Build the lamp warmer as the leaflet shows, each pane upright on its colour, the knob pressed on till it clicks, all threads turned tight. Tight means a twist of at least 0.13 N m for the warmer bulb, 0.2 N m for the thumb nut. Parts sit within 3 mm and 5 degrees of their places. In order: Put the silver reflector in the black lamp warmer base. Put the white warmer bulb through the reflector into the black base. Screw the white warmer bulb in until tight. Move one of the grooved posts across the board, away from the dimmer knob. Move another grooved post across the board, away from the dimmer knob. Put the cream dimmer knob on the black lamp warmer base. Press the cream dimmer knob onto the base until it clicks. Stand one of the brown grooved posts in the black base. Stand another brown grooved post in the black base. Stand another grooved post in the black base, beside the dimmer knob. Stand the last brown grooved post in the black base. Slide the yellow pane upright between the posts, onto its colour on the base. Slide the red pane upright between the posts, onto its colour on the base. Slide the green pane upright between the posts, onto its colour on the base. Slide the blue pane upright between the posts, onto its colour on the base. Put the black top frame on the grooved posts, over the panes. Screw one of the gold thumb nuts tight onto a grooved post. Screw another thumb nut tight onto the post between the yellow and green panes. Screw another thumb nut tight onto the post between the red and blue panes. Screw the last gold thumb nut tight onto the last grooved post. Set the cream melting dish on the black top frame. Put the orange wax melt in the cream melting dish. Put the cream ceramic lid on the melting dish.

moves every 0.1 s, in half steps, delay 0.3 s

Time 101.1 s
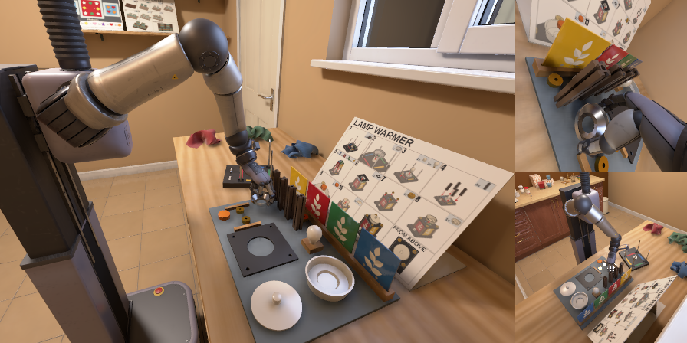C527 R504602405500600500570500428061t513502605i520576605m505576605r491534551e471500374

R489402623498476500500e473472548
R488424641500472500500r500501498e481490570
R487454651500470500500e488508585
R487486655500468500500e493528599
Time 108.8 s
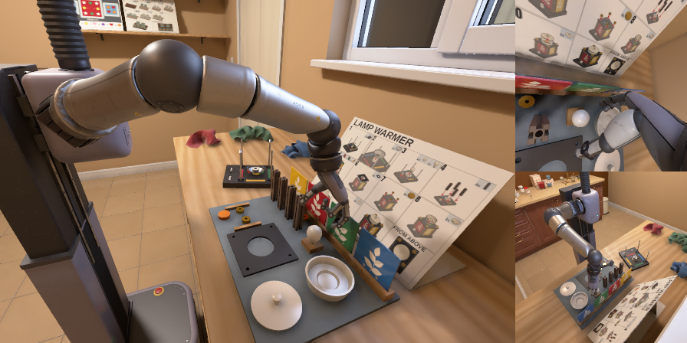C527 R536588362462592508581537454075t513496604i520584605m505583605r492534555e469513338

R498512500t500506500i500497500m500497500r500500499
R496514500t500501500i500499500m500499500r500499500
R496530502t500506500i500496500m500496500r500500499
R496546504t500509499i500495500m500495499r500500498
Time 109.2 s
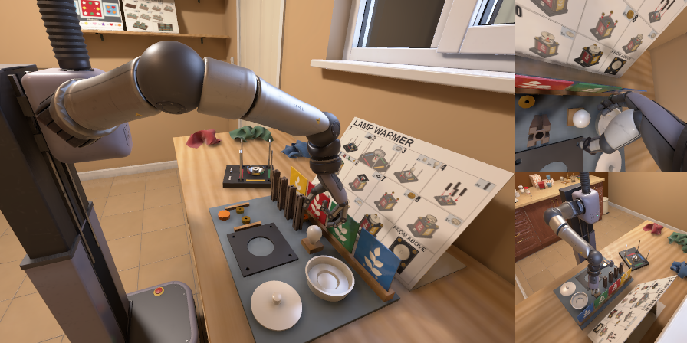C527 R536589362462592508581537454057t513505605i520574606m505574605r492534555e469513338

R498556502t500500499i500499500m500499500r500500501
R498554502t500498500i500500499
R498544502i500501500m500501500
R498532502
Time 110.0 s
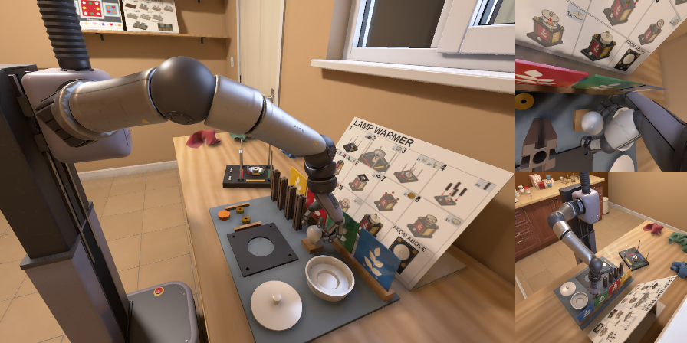C527 R536602362462592508581537454048t512509605i520570605m505570605r492534556e472518341

hold
Rt500505500i500496500m500496500
Ri500495500m500495500
Rt500505500i500495500m500495500
Rt500504500i500495500m500495500
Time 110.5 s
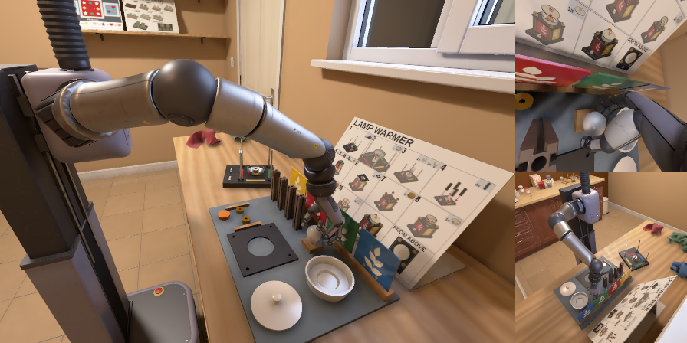C527 R536603362462592508581537454046t513510605i520569606m505569605r492534556e472518341

Rt500504500i500495500m500495500
Rt500504500i500495500m500495500
Rt500499500i500494500m500498500
Rt500505499i500498499r500500499
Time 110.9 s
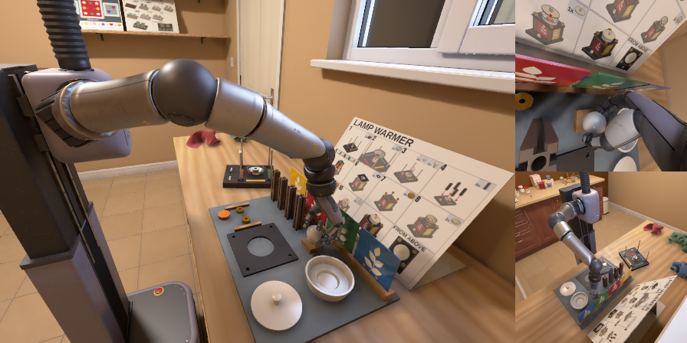C527 R536603362462592508581537454035t513515605i520563606m505562605r492534556e472518341

Rt501511498i500496499m500497499r500500498
Rt501517496i499495498m500495498r500500497
R498494502t501514497i499493499m500494498
R498478502t501514497i499491498m500492498r500500498
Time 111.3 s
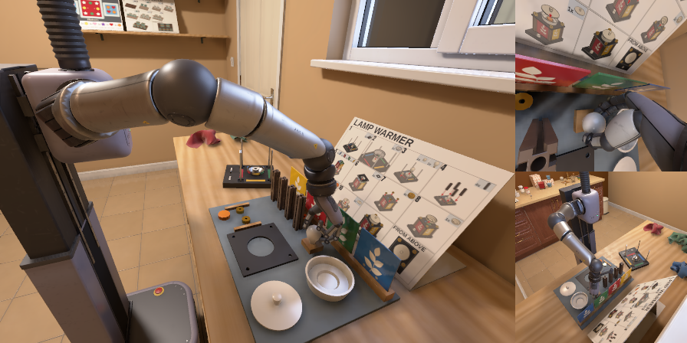C527 R536603362462592508581537454033t512516604i520561605m505561605r492534555e472518341

R498456502r500500498e491486489
R496424506500498500500r500500498e483474483
R493398515500494500500m500493498r500500498e479462484
R485376537500480500500e475450488
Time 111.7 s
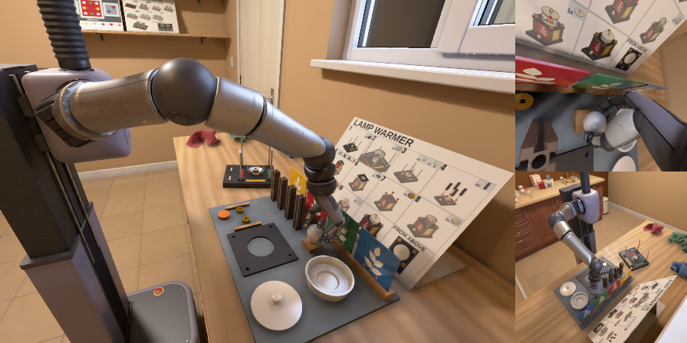C527 R536601362462592508581537454031t512517604i520561605m505561605r492534552e472517340

R474370562498466500500r500500498e476446496
R464380589498452500500
R458398609498442500500
R453422622500434502500r500501498
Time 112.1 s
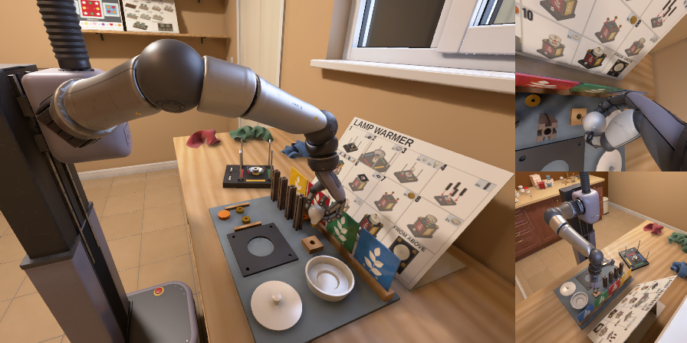C527 R534583367462592505584537461031t512517604i520561605m505561605r492534550e468510338

R449440628500430502500e500470530
R447458630500428502500e507478536
R448470632500428500500e509484541
R448482634500426500500t502514498r500501500e514488551
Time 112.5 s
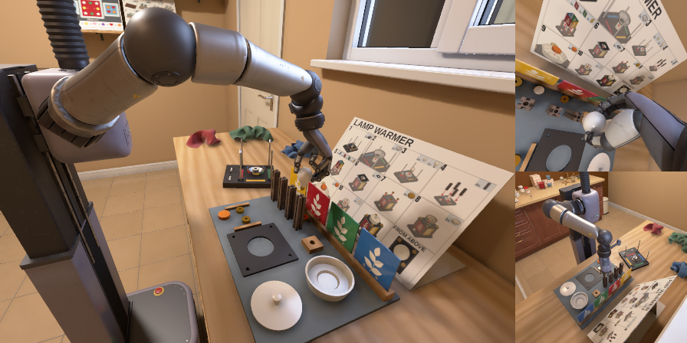C527 R528569384462592491593537491031t512517604i520561605m505561605r492535548e466503342

R446490636500426500500e516492557
R446498636502426500500e518496561
R446506634502426500500e521502567
R446514632502428500500e521508571
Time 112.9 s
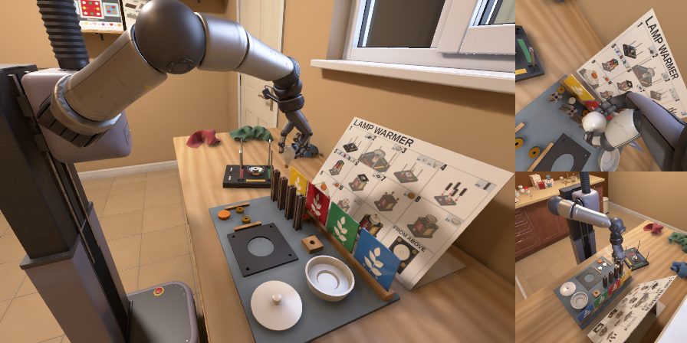C527 R520565405469592476588537529031t513517605i520561605m505561605r492535547e468501349

R446522632500428500500e522516577
R446534632500428502500
R445546630500428502500
R447562626502430500500
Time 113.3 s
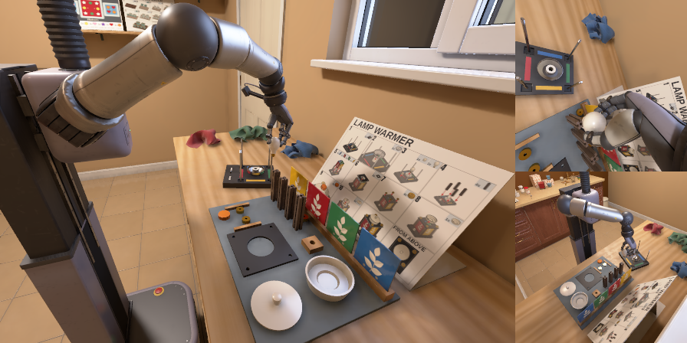C527 R512567426481592466570537561031t513517605i520561605m505561605r492536547e471501361

R448576618502434500500
R459588593502448500500e518560575
R469590568500462500500
R481578540500478500500
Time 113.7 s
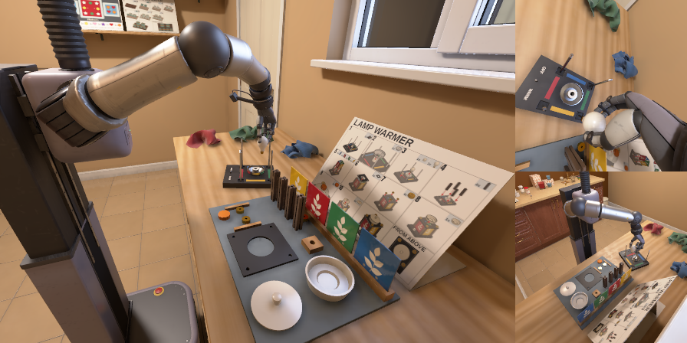C527 R504576446495592461540538583031t513517605i520561605m505561605r492536547e474507375

R489560521502488500500
R494536506
R496518502
hold
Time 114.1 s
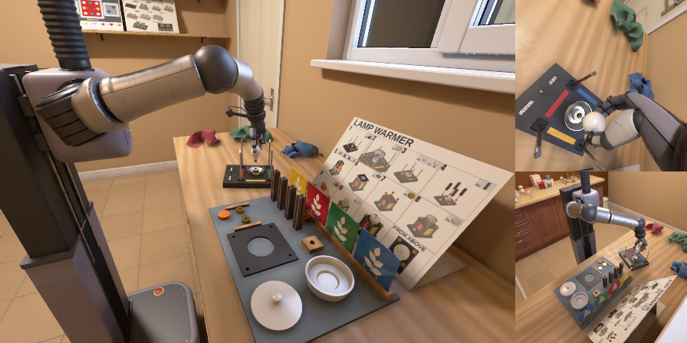C527 R501589455501592461525538589031t513517605i520561605m505561605r492536547e476515384

hold
hold
hold
Re509526489
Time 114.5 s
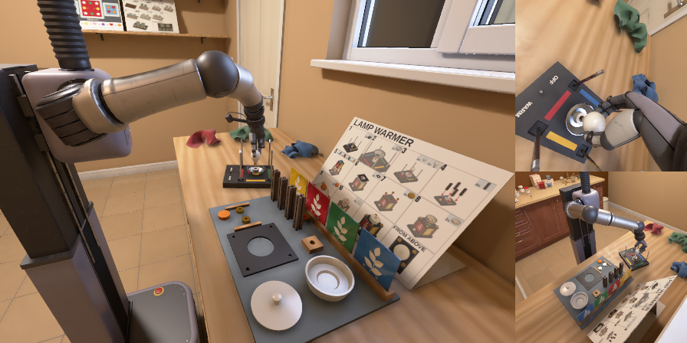C527 R501592455501592461525537590031t513517605i520561605m505561605r492536547e477516384

Re515546481
Re520572474
Re516576477
R498498500e512582477
Re509584483
Re501586492
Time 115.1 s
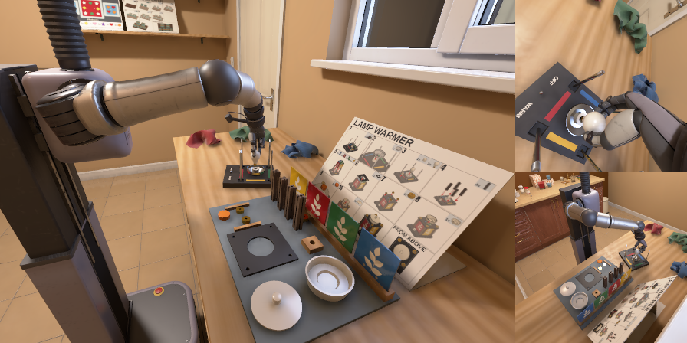C527 R500592455501592462524537590031t513517605i520561605m505561605r492536547e479525381

Re498590494
Re492590499
Re490576505
hold
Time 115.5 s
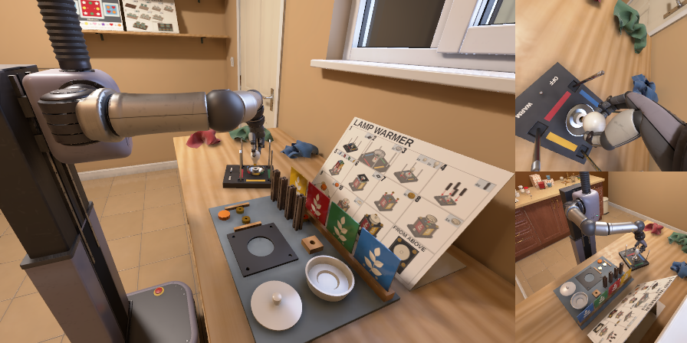C527 R500591455501592462525537590031t513517605i520561605m505561605r492536547e480538379

hold
R498498500
hold
hold
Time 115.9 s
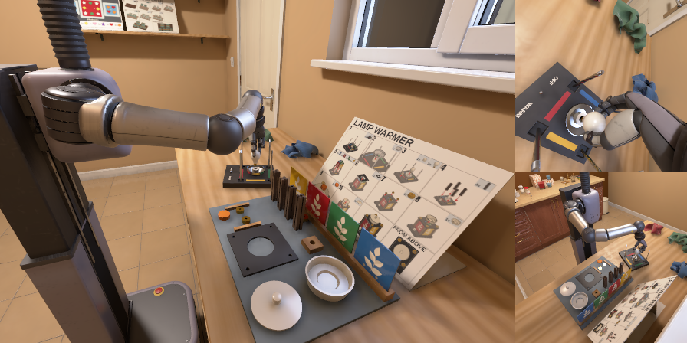C527 R500592455501592462525537590031t513517605i520561605m505561605r492536547e479548379

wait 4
R502500502498500500500
R502504502498500502500
R502508502
R500510500
R498512500
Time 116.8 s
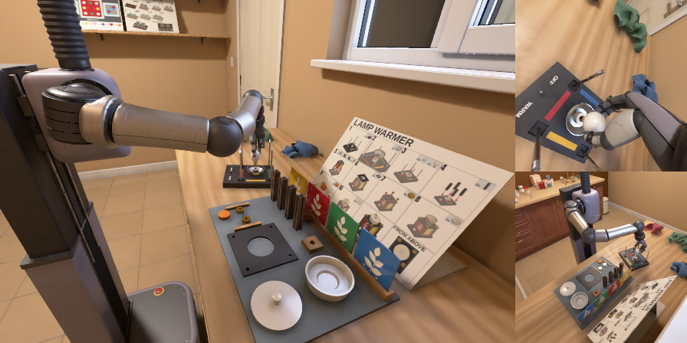C527 R501592455501592461525537589031t513517605i520561605m505561605r492536547e479548379

R498514500
R498514500
R498514500
R498510500
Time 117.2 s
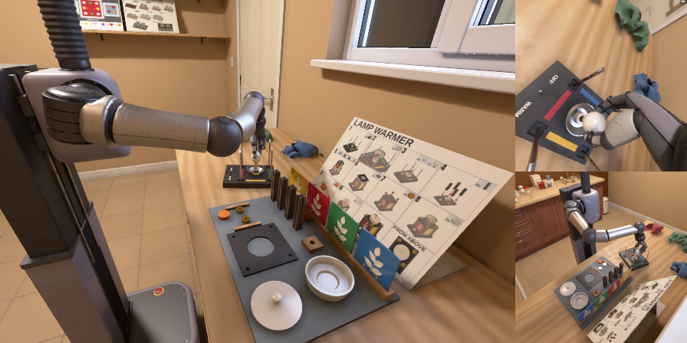C527 R501593455500592461524538589031t513517605i520561605m505561605r492536547e479549380

hold
Rt501516496i498493499r500501499
hold
hold
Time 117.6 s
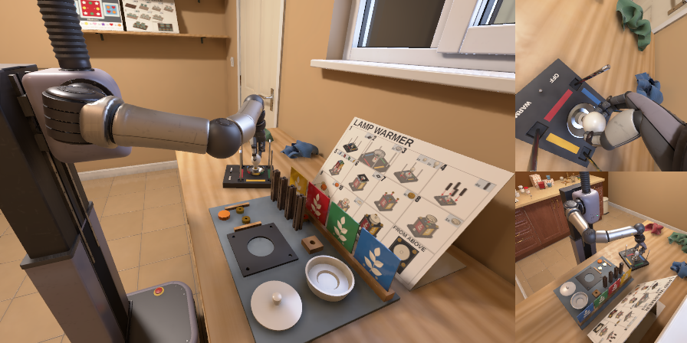C527 R501596455500592461524538589031t513516605i520560605m505560605r492536547e478549379

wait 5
R502498500498528500500
R502500500498560500500
R506500500498600498500e499496516
R506500498498626498500e495504518
R506500496498644498500
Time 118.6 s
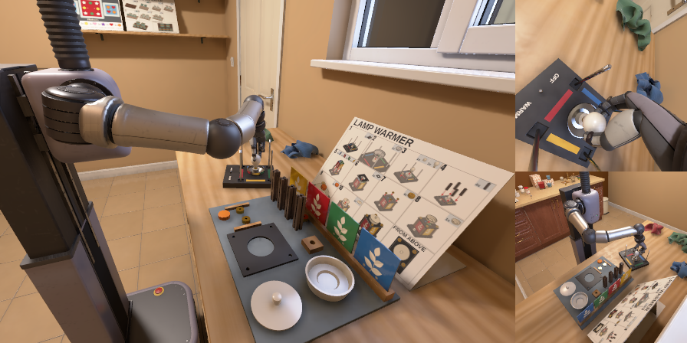C527 R501596455498592461530538588031t513516605i519560605m505560605r492537546e479549380

R506500496498652498500e492506533
R504500494498656498500
R502500494498652498500
R500500494498636498500e496482532
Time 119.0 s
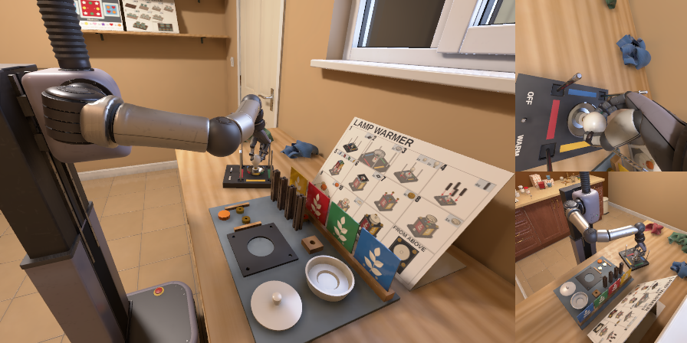C527 R501596455473592470578539549031t513517605i519560605m505560605r492537546e478549383

R498500494498612498500e500470524
R498498498498574498500
hold
hold
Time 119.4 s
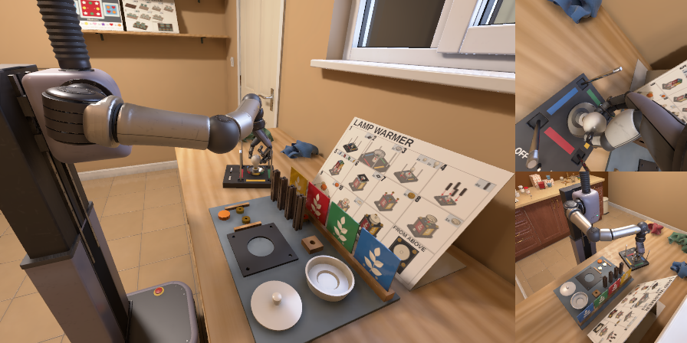C527 R501596454460592497589538476031t512516605i519560605m505560605r492537546e477547388

R498500502500504500500
hold
hold
hold
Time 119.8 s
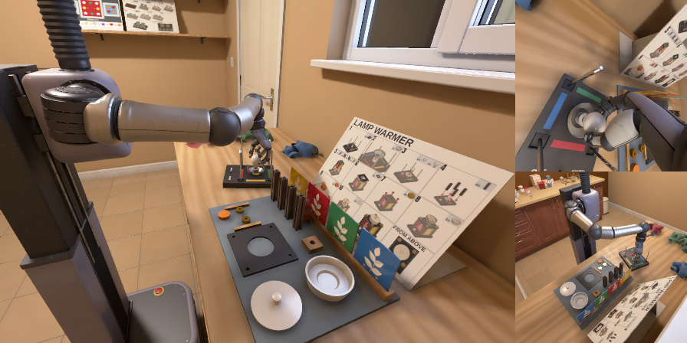C527 R501596454461592506581537455031t512517605i519560605m505560605r492537546e477545389

R498500500500504500500t501508499i500497500m500497499
R498498502500502500500t501500500i500499500m500499500e502486502
R498500502500476502500t500498500i500501500m500501500e504480494
R498500504500442502500t500497500i500503500m500503500
R498498506502404502500t500497500i500504500m500504500
R497498508502380502500e508490471
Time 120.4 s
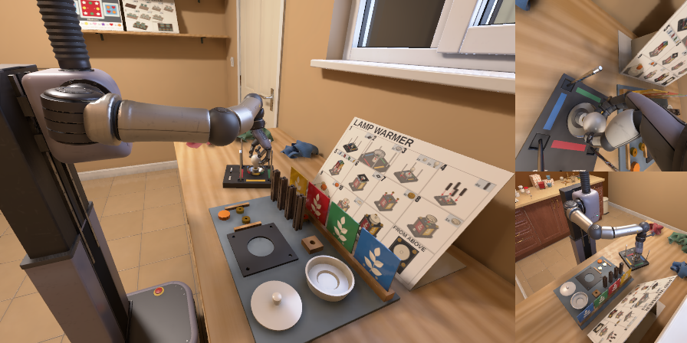C527 R501596454462592507581537454033t512515605i520561606m505561605r492537546e477544389

R497498508502364502500r500499503e508496467
R494498506502358500500t501500500r500498505e508500467
R494498506502356500500t501501500r500498506
R492498505502356500500r500499505e506500471
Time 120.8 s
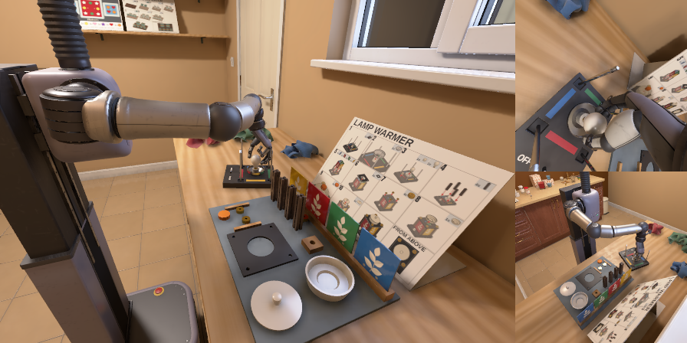C527 R501596455462592487592539500040t512512605i520565606m505565605r492536546e479542386

R490498503502354500500r500499504e504506474
R490498503502354500500e502510478
R490498501502354500500e501512484
R490498501502354502500e499512492
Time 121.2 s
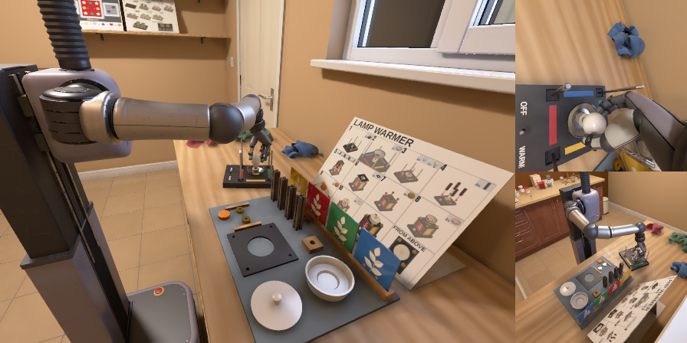C527 R501596455482592464564539566040t512513605i520565606m505565605r492534553e479541381

R492498499502356502500e498514496
R492500497502354502500e499510508
R492498495502354500500e497510510
R494498494502354500500e495508518
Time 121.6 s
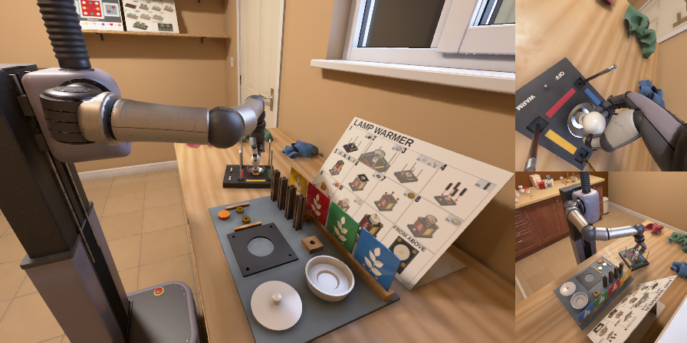C527 R501596455512592463496538592040t512513605i520565606m505565605r492534555e480543379

R494498494502354500500
R496500494502354502500
R498500494502354502500e492496533
R499498492502354502500
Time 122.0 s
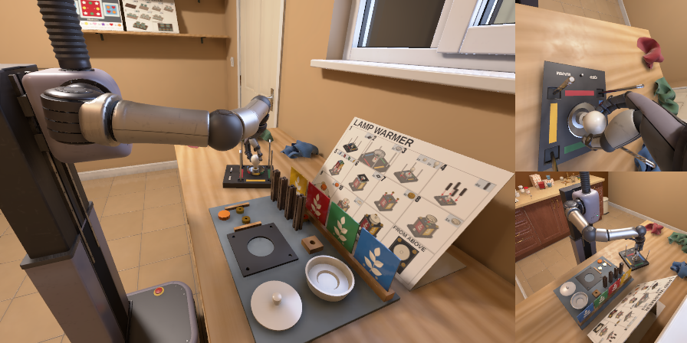C527 R501596455535592483431537562040t512513605i520565606m505565605r492533555e479545381

R500498494502354500500e493496537
R502498494502358500500
R502498496500374500500
R502498498500396500500
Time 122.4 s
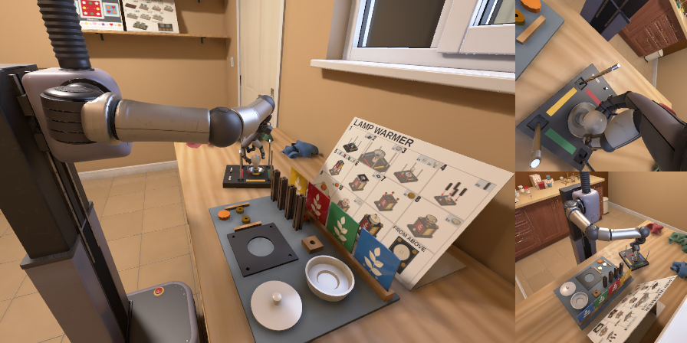C527 R501596454535593514407536493040t512513605i520565606m505565605r492534555e478544387

R502498498500432500500
R500498500500464500500
R500498500500486500500
hold
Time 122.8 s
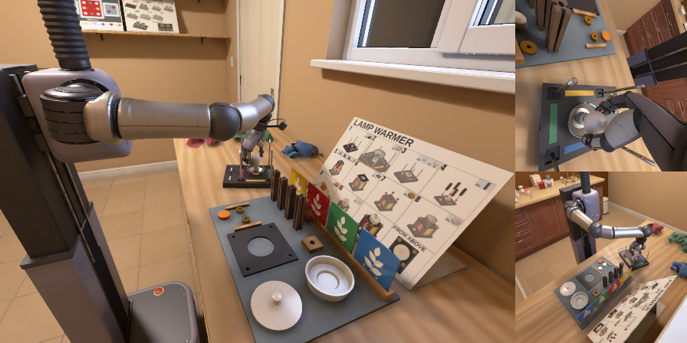C527 R501596454518593533432536436040t512513605i520565606m505565605r492534555e477542391

hold
hold
R496498500500504500500t500505500i500494500m500495500e500506498
R496498500500508500500e500508498
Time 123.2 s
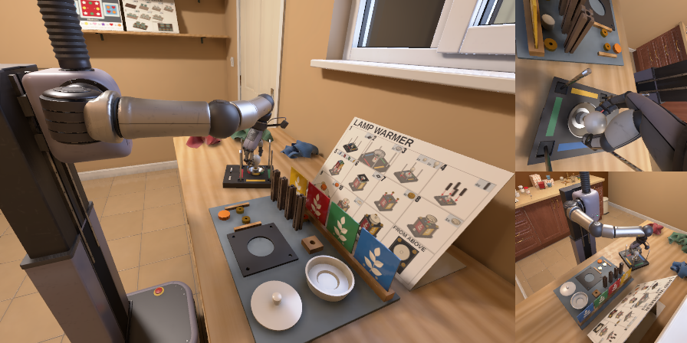C527 R501596454514593535439536429040t512513605i520565606m505565605r492534555e477541391

R496498500500510500500t500505500i500499500m500498500
R498498502500514500500t500501500i500498500
R498498502500534500500t501506499i500495499m500497499
R496500502500562500500t501511497i499491498m500493498r500500498
R494500504500596498500t502514497i499490498m500492498e504512474
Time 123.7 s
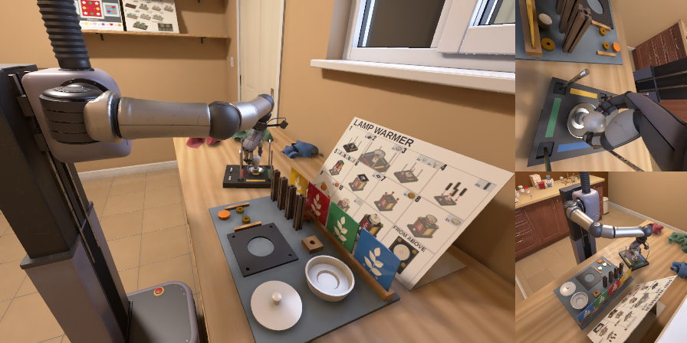C527 R501596454515593534436536432034t512516605i520563606m505563605r492534555e477542391

R492498505500624498500r500500497
R492498507500642498500e509514463
R495498508500650500500r500500498e507512457
R497498508500652500500r500500498e507508461
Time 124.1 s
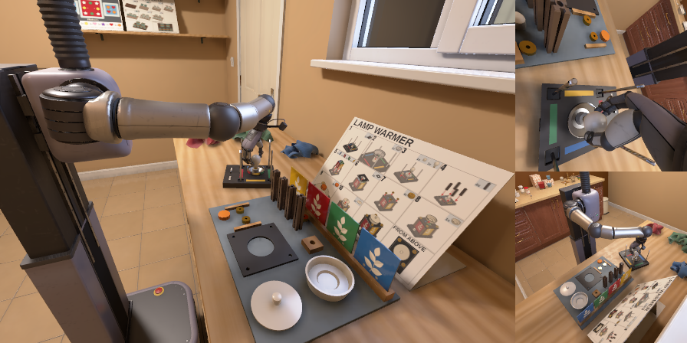C527 R501596454527593527417536458032t512518604i520562605m505562605r492534553e478543388

R499498508500652500500e505506462
R499498508500652500500r500500498e506498468
R501498508500652500500e504496470
R503498508500652500500e505488482
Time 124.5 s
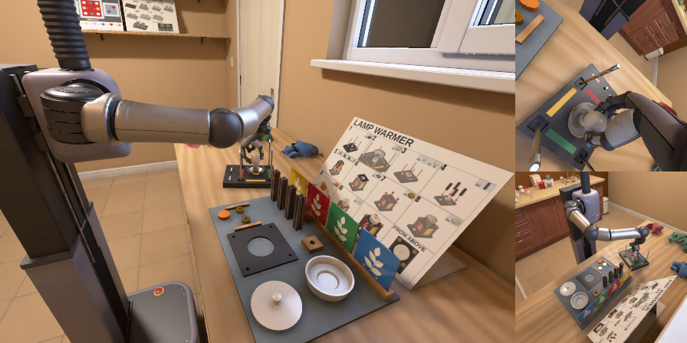C527 R501596455538592498413537532031t512518604i521562605m505562605r492534551e479545382

R502498506500652500500r500501498e503488488
R502498506500652500500
R504498504500652498500e500490504
R504498502500652498500
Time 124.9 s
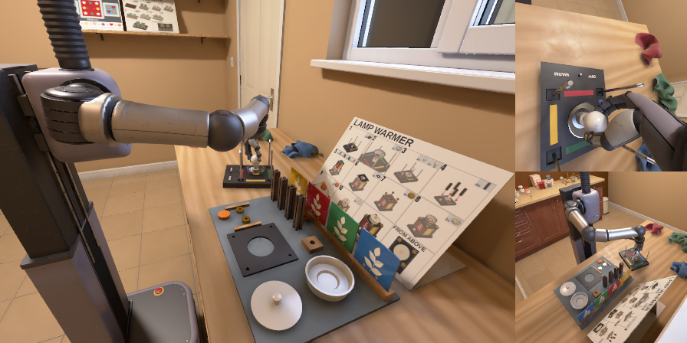C527 R501596455524592470465537586031t512518604i521562605m505562605r492534549e480544378

R504498502500652498500r500501500e497496518
R504498500500652498500
R504498498500652498500e494500531
R504498496498652498500
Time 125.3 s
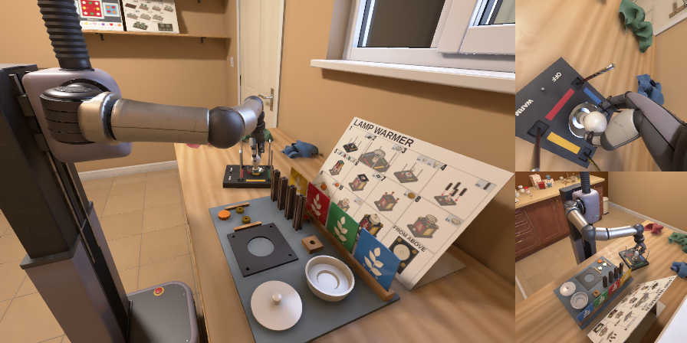C527 R501596455494592461541538583031t512518604i521562605m505562605r492535547e480542379

R502498496498652498500
R502498494498652498500t503514497r500501499e491508539
R500498494500654498500
R498498494500652500500
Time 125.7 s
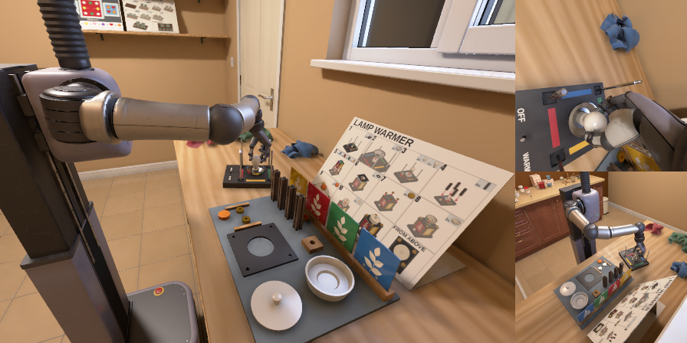C527 R501596455467592478589538525031t512517604i521561605m505561605r492535547e479541384

R496498494498652500500e490486531
R494498494498652500500e494470532
R494498496498650500500
R494498496498634500500e495476516
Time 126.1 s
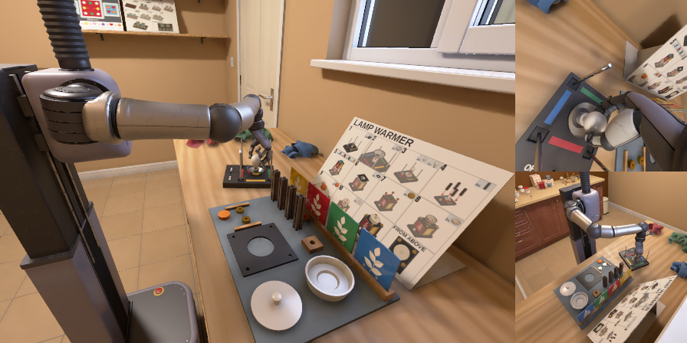C527 R501596454462592510578537450031t512518604i521561605m505562605r492536546e477542390

R494498498498610500500
R494498500500572500500
R496498500500538500500t504514497i498492498
hold
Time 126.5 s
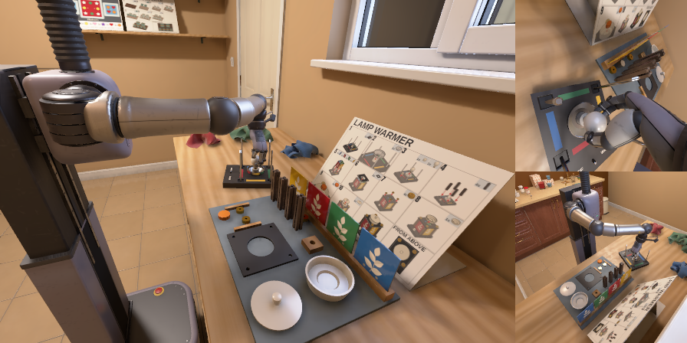C527 R501596454480592533519536409031t512518604i521561605m505562605r492536546e477538393

hold
hold
hold
R498498502500504500500t502507499i499496499m500497499
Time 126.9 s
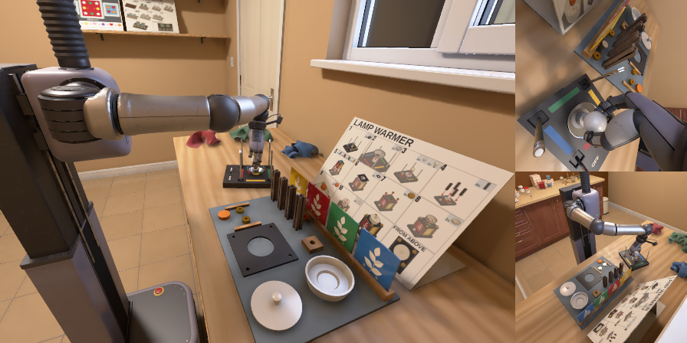C527 R501597454488593536497536407031t513518604i520562605m505562605r492536546e477538393

R498498502500502500500t499500500i500499500m500499500
R500498502500476500500t500498500i500501500m500501500
R502498502500442500500t500497500i500502500m500502500
R502498504502404500500t500497500i500503500m500503500e504490498
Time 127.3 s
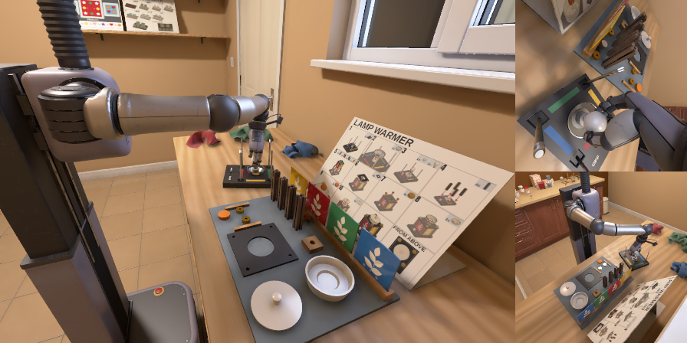C527 R501596454489593536496536407033t513517605i520563605m505562605r492536546e477538393

R502498506502378500500t500498500
R500500506502362500500i500501500
R500498506500354500500t500499500r500500501e509486479
R498498506500352500500r500499504
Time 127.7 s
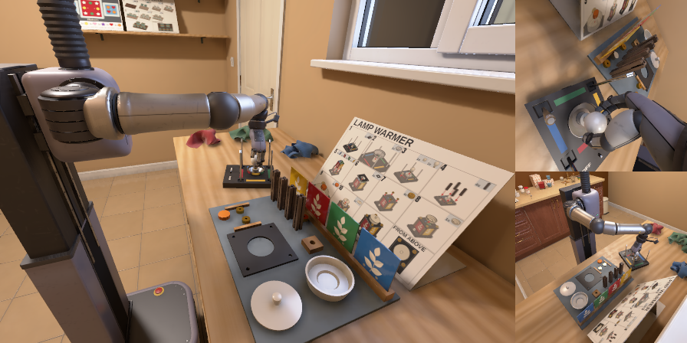C527 R501597455475592529535537414039t512514605i520566605m505565605r492536546e477536393

R499498508500352500500r500497505e510496471
R497500508500352500500r500498506e508492467
R494500506500352500500e509500465
R494500506500352500500r500500503
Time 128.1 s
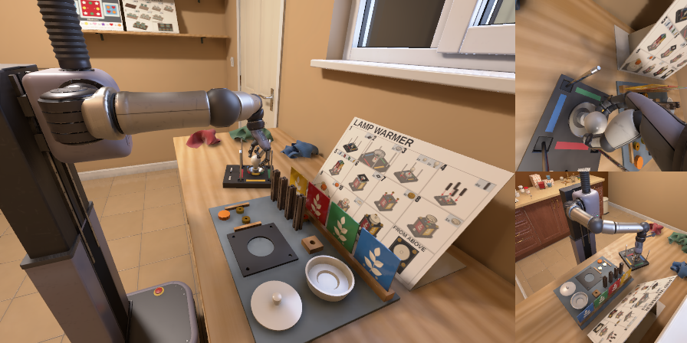C527 R501596455461592502586537466040t512513605i520566605m505566605r492535550e478534389

R492498505500352500500r500500502
R492498505500352500500e507506465
R490498503502352502500e508512467
R490498501502352502500e506516471
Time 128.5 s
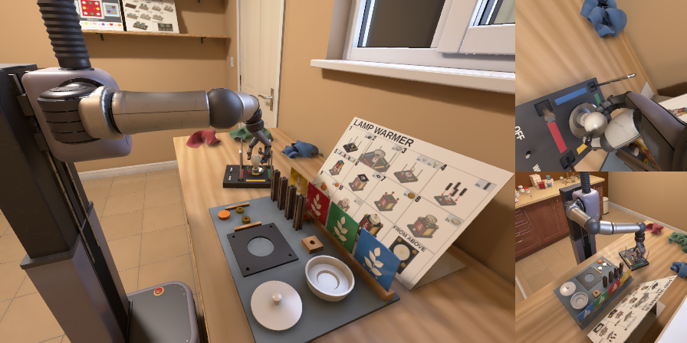C527 R501597455472592473584537540040t512513605i520566605m505566605r492534555e479533384

R492498499502352500500e505518480
R492498499502352500500e501522482
R492498499502352500500e499524492
R492498497500352500500e498520500
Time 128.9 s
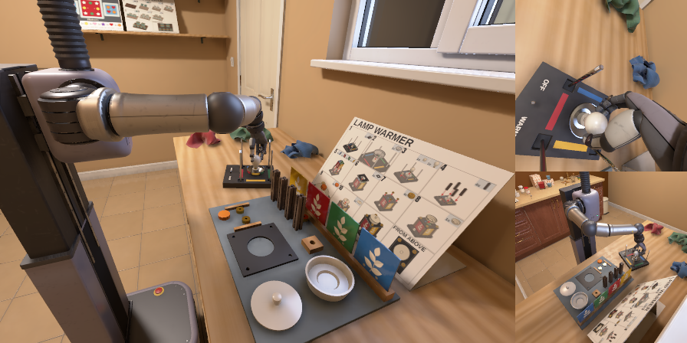C527 R500597455499592461528537588040t512513605i520566605m505566605r492534555e480535379

R494500494502356500500e499520510
R496498496502370500500
R496498496502392500500
R496498498500430500500
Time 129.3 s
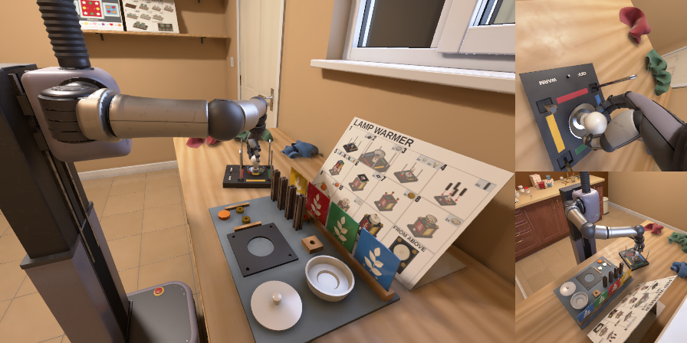C527 R500597454528592473455537581040t512513605i520566605m505566605r492534555e480539379

R496498500500462500500
R498498500
hold
hold
